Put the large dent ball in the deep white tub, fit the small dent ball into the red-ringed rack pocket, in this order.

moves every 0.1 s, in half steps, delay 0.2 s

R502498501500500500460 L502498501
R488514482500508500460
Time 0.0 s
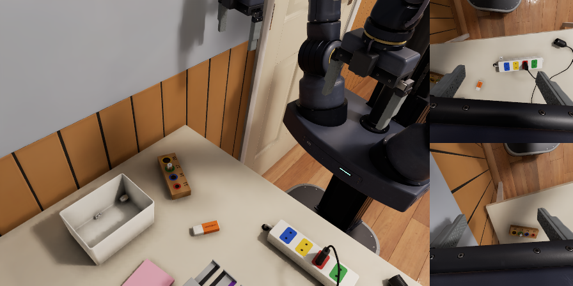C544 R516598444500600500560500420110e573540498 L566592368500600500559500420110e644537371

R467540454500520500460
R452558433500526500500
R447562428499528502500
R447562426499530502460
R449560428499530502460 L504500501
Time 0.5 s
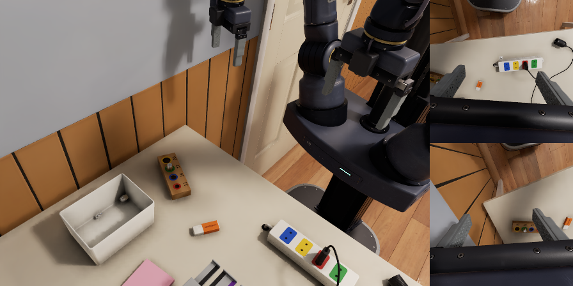C544 R508607434501600500547500412087e563540492 L565592368500600500559500420110e644537371

R449560428498528501468
R449560428498528501500
R447562428499530502500
R449560428499530502500
R450562431499528502500
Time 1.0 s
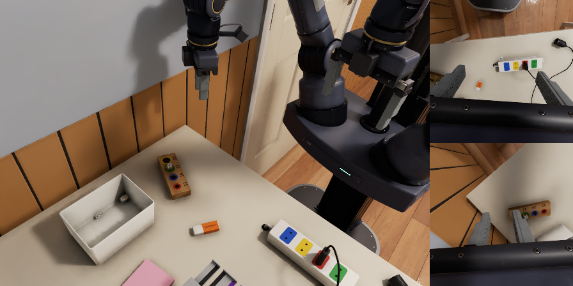C544 R494623414501600500522500402034e543546475 L566592368500600500559500420110e644537371

R452566433499528502500
R455576438498526501500
R460580448498518501500
R473584464499510502500
R483588477499504502500
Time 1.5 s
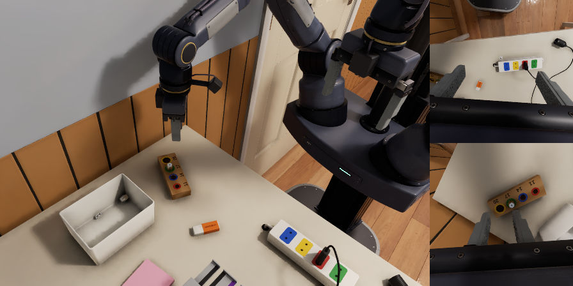C544 R480642397501600500497500400034e529558456 L566592368500600500559500420110e644537371

R492562490
R499528498
hold
hold
hold
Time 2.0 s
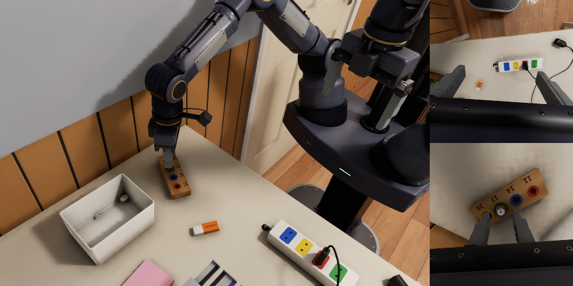C544 R477658392500600500494500400034e523568448 L566592368500600500559500420110e644537371

hold
hold
R504496501
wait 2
R502502501
R499520502
R499538502
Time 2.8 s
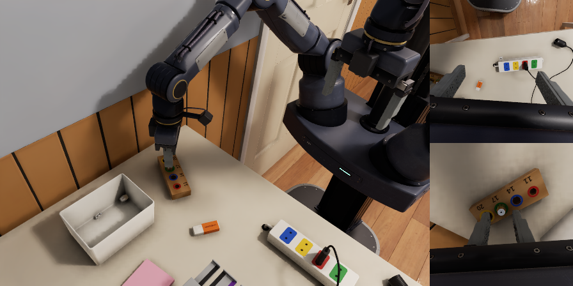C544 R477658392500600500494500400034e523567448 L566592368500600500559500420110e644537371

R499540502
R499528502
R499514502
R502504501
hold
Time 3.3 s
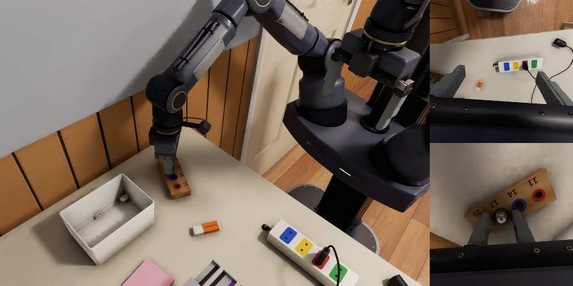C544 R477665392500600500494500400034e521570447 L566592368500600500559500420110e644537371

hold
R502498501500500500466
hold
hold
hold
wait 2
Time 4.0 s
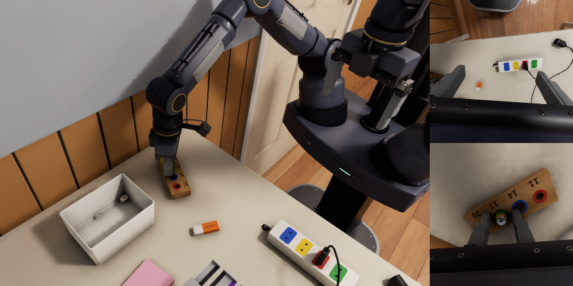C544 R477666392500600500494500400030e521571446 L566592368500600500559500420110e644537371

hold
hold
R500470500495512503500
R497442495493524504500e514476518
R488428482490530506500
R477434469491532504500
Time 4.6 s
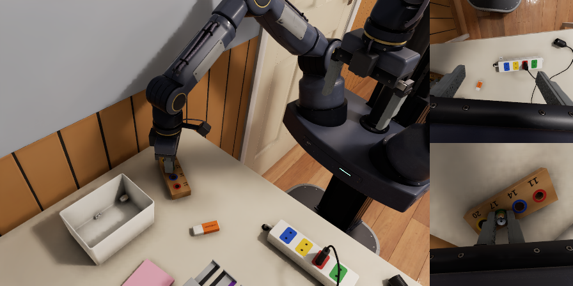C544 R476664392499600499491499400016e521569447 L566592368500600500559500420110e644537371

R467444454490532506500
R461458444492532506500
R456470441490532506500
R453478438490532508500
R451488435490532508500
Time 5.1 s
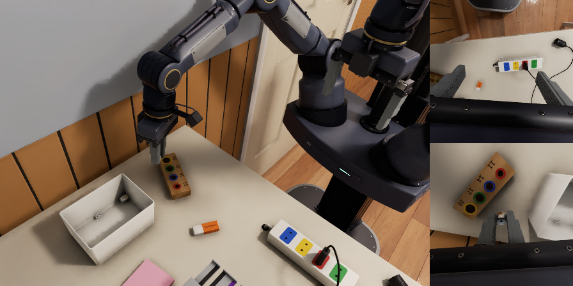C544 R470649383493599492463490407016e524568444 L566592368500600500559500420110e644538371

R453494436490532508500
R454498440490530506500
R457500445490526506500
R471500461493518504500
R488498484497508503500
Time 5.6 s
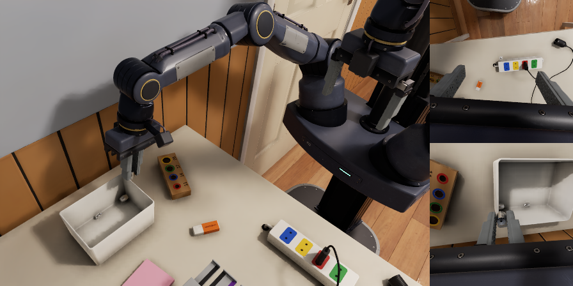C544 R457646366485598486439480423016e521583429 L566592368500600500559500420110e644538371

hold
hold
hold
hold
R503498503
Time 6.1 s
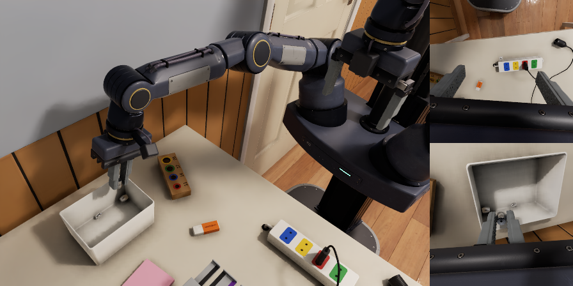C544 R452646361482597485433477429016e521594423 L566592368500600500559500420110e644538371

hold
R503498503
hold
hold
R505524495
R507552489500498500500
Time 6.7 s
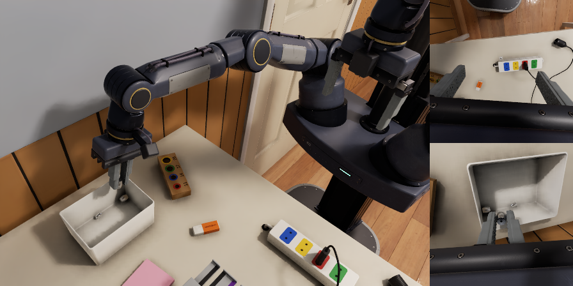C544 R453646361482597485433477429016e521593423 L566592368500600500559500420110e644538371

R507574488502498499500
R507576489
R508566494501500498500
R510550503503500497500
R511526511506500493500
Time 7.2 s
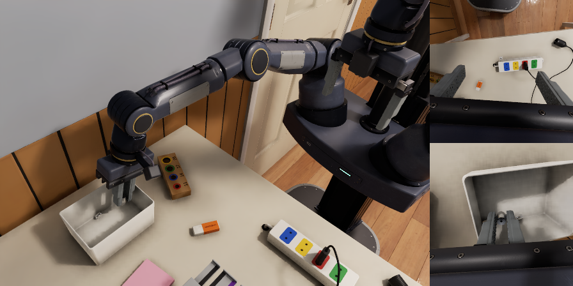C544 R454660358483597486434478428016e520599421 L566592368500600500559500420110e644538371

R516510517506500491500
R521500522507500489500
R524500525509500488500
R526500526511500489500
R528500526511500489500
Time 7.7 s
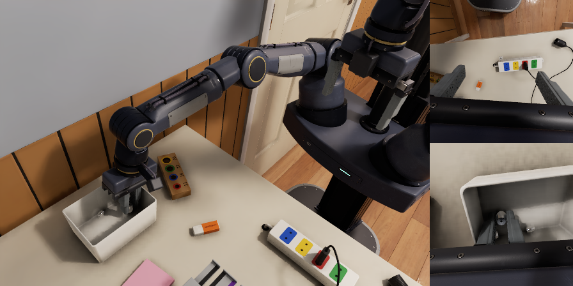C544 R457667361489599490433486427016e520602420 L566592368500600500559500420110e644538371

R528500526509500488500
R525500523506500491500
R520500520505500495500
R515498514
hold
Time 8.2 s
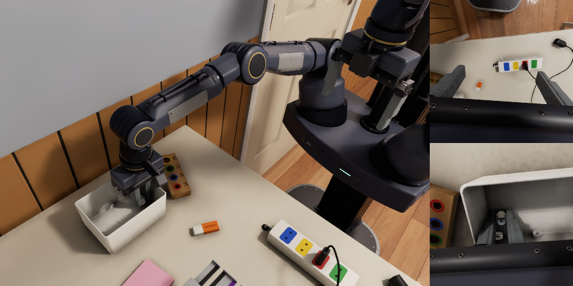C544 R463668367499600499432499427016e520600422 L566592368500600500559500420110e644538371

hold
hold
R503498503
hold
hold
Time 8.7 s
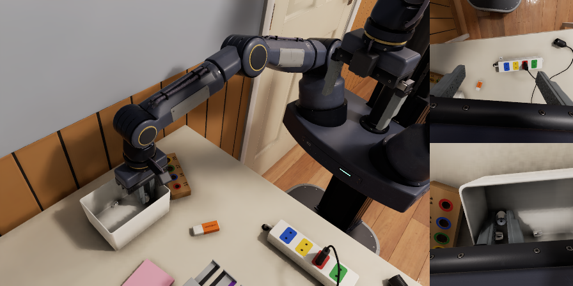C544 R465668368500600501432500427016e520597423 L566592368500600500559500420110e644538371

R501498498
R490496485497494503500
R477494471494490507500
R471494463489488511500
R473498464487486517500
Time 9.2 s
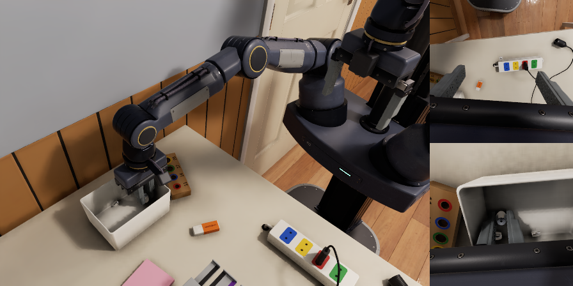C544 R464668367499600500433499426016e520598422 L566592368500600500559500420110e644538371

R477498471487488517500
R483500479491492512500
R489504489494496507500
R495508495
hold
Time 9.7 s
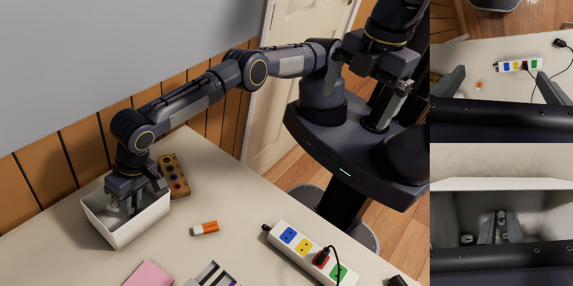C544 R457667359488599490442485420016e520605419 L566592368500600500559500420110e644538371

hold
hold
R503498503499500502510
R503498503499500502509
hold
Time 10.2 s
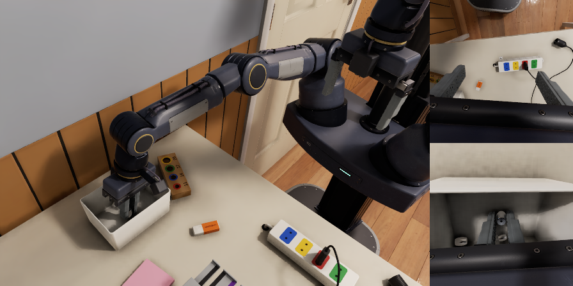C544 R456669358487598488443483420016e520606418 L566592368500600500559500420110e644538371

hold
hold
hold
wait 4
R491498510
R479498517499500502500
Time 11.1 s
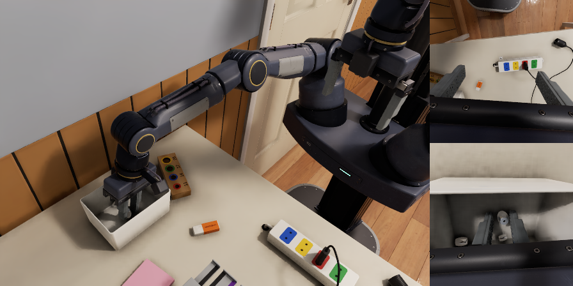C544 R456669358486598488443482420025e520604419 L566592368500600500559500420110e644538371

R470500525499500504500
R472502528498500506500
R477502525
R487502517
hold
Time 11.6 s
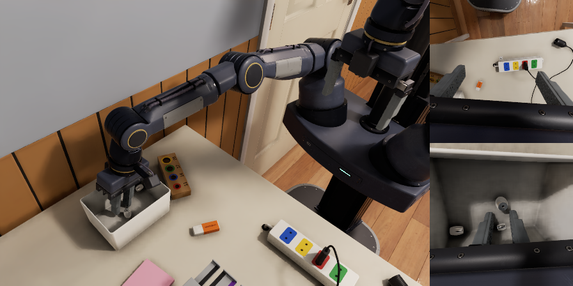C544 R450669362484598488443481420025e518606421 L566592368500600500559500420110e644538371

R501500504
hold
hold
R503498503499500502485
hold
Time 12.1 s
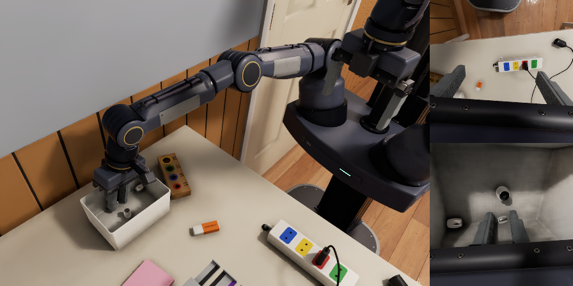C544 R448669364483598488443480420025e518607422 L566592368500600500559500420110e644538371

hold
hold
hold
R502498501
hold
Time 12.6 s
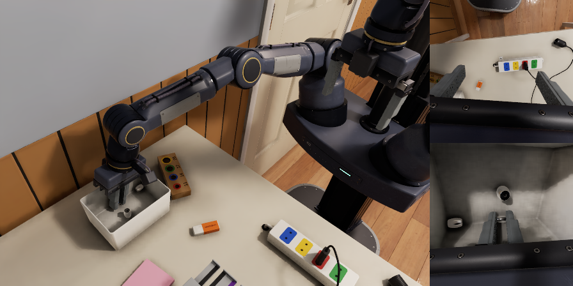C544 R448669364483598487444480420013e517605423 L566592368500600500559500420110e644538371

hold
hold
hold
R509470505501506498500
R517438507499510496500
R525412507499512496500
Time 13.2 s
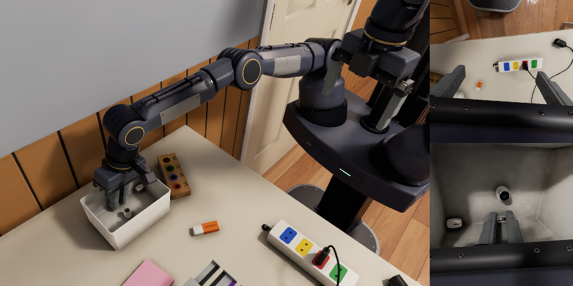C544 R448669364483598487444480420013e518605423 L566592368500600500559500420110e644538371

R528408510499516496500
R541416515500526494500
R556432523501538490500
R566460530501552488500e523420531
R571482536502564486500
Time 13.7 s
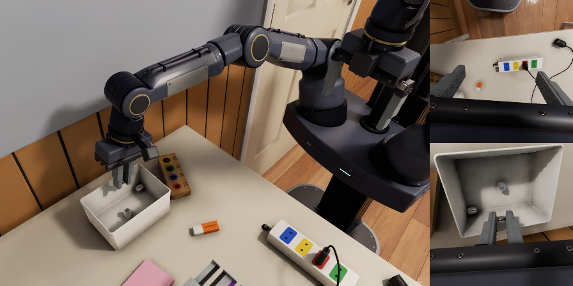C544 R454649366485598489431482430013e521589426 L566592368500600500559500420110e644538371

R575496537502572486500
R573500536504572486500
R576504535504572485500
R570514533504568486500
R559542528503550490500
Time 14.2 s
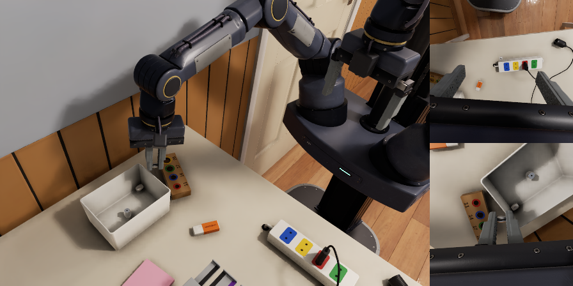C544 R473644375493600497403492479013e529569433 L566592368500600500559500420110e644537371

R542566520502526494500
R524574511
R509562505498502499500
R501536502
hold
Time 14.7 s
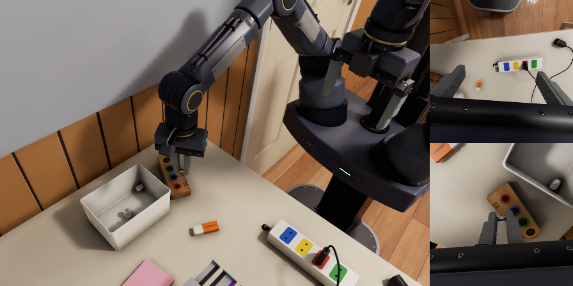C544 R486657381500600501401500516013e532565434 L566592368500600500559500420110e644537371

R502498501500500500500
R502498501
hold
R500506500
R500512500
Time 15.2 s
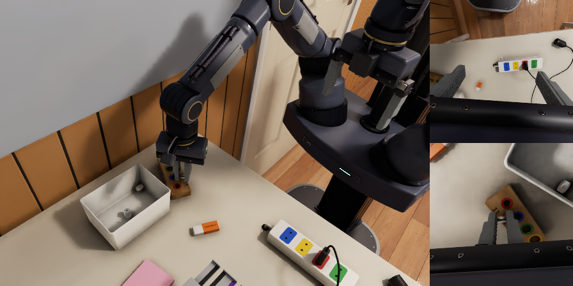C544 R486662381500600500401500516013e531566434 L566592368500600500559500420110e644537371

R500512500
R500510500
hold
hold
hold
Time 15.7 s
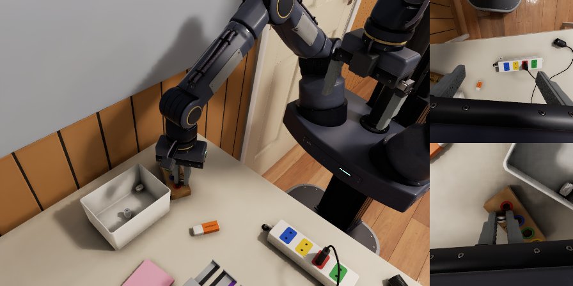C544 R486665380500600500401500516013e530568433 L566592368500600500559500420110e644537371

R501498502500500500511
hold
hold
hold
hold
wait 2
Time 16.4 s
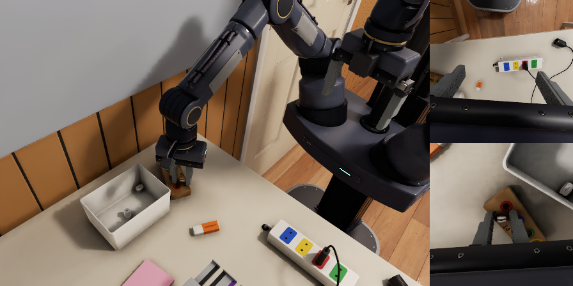C544 R485665381500600500401500516024e530568433 L566592368500600500559500420110e644537371

hold
R503498503498470501500e490500516
R503496505496436501500
R502496507494414498500
R500498506492404498500
R498500506491400495500
R498500506493400494500
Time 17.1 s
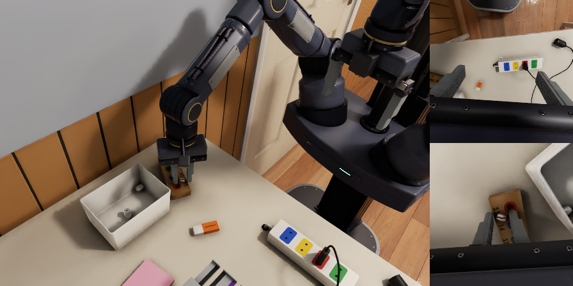C544 R486664381501600497405500469024e528568437 L566592368500600500559500420110e644537371

R497502503495402495500
R498502501495408495500
R496502499497426495500
R498504499497444495500e479528503
R500502500499468498500
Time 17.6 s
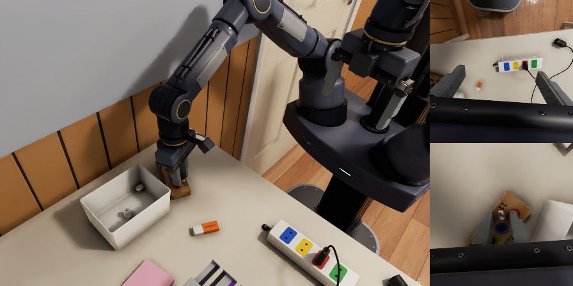C544 R485665382510599496463500407024e520573443 L566592368500600500559500420110e644537371

hold
hold
hold
hold
hold
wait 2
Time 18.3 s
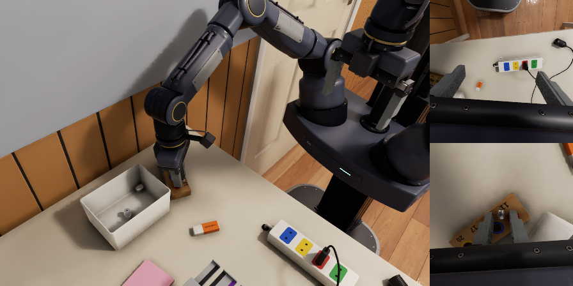C544 R484666382512599498482500402024e518576443 L566592368500600500559500420110e644537371

R500500500
hold
R502498501
hold
R502498501500500500483
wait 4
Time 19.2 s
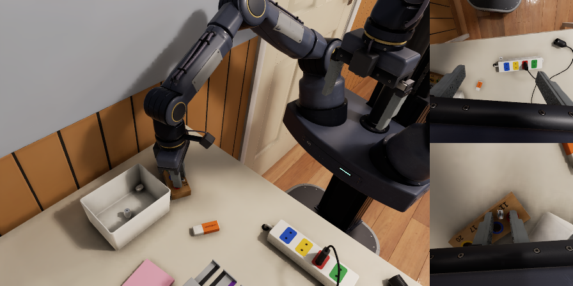C544 R484666382512599498482500402019e518577443 L566592368500600500559500420110e644537371

hold
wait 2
R502490501502500509500
R501482498503500519500
R497482495507498537500
R493486494510500555500
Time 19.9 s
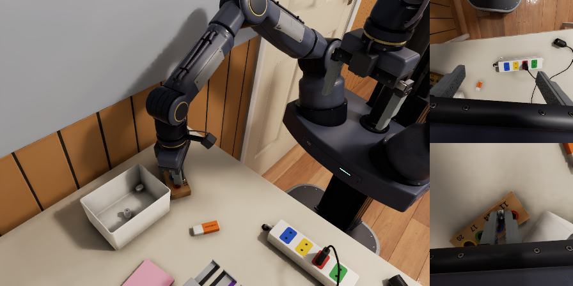C544 R484665382508600499482500402010e518576443 L566592368500600500559500420110e644537371

R493488494511500565500
R495490495512500570500
R496492493514498572500
R496496493514498572500e595498409
R496496493511500567500
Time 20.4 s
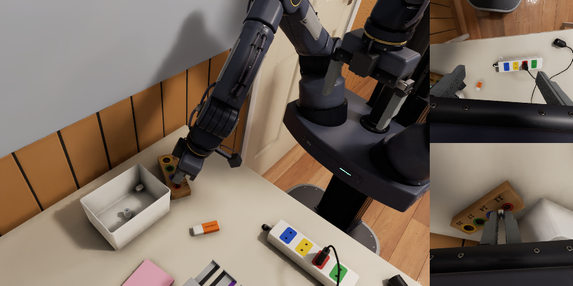C544 R482662380457590508482500402010e534563434 L566592368500600500559500420110e644537371

R496498493510500563500
R498498493509498552500
R499500496507498543500
R498498499504500524500
R499498502502500509500
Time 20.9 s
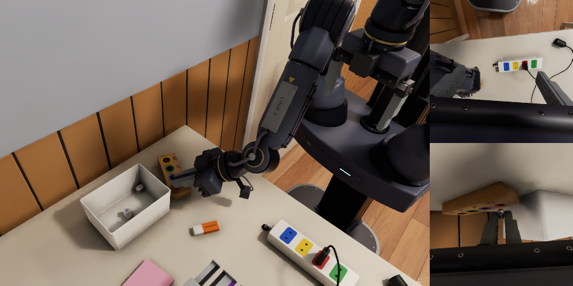C544 R481662378417553514483500401010e557568411 L566592368500600500559500420110e644537371

hold
R501500502
L501498502
hold
R501500502
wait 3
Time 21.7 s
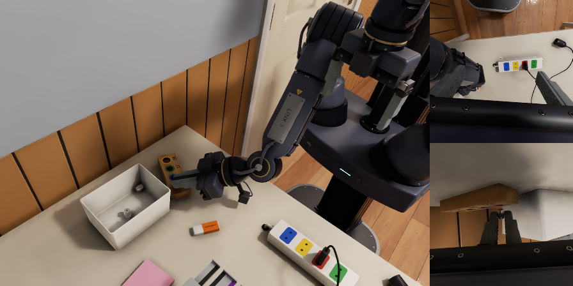C544 R481662378413547515483500401010e561571406 L566592368500600500559500420110e644537371

R499504504
R499508504
R499508502
R499506502
hold
hold
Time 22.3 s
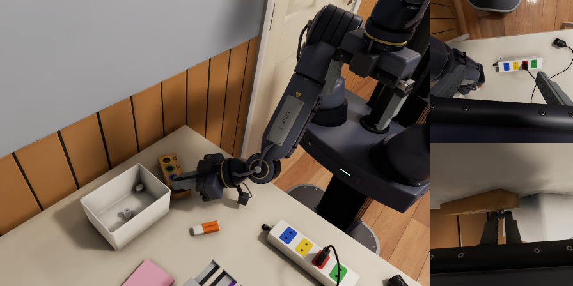C544 R481664378413547515483500401010e561573406 L566592368500600500559500420110e644537371

hold
R501498502500500500509
hold
hold
hold
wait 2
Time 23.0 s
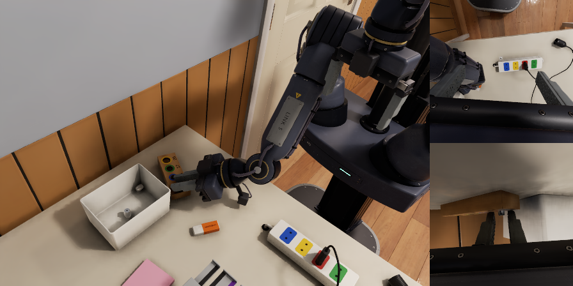C544 R481664378413547515483500401019e561573405 L566592368500600500559500420110e644537371

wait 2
R503474503498500491540
R507448504497500481540
R516434510495500474540
R526432517494500469540
R532432521496500470540
R532438521495500472500
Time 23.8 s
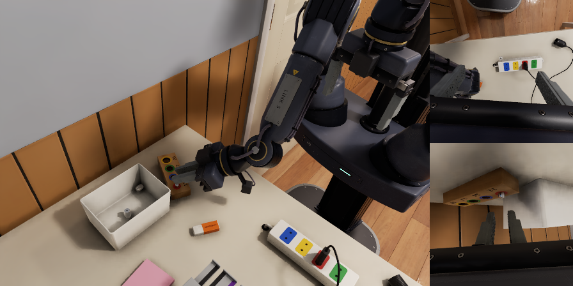C544 R482655379419557514483500401020e558563415 L566592368500600500559500420110e644537371

R522462512496500482500
hold
hold
hold
hold
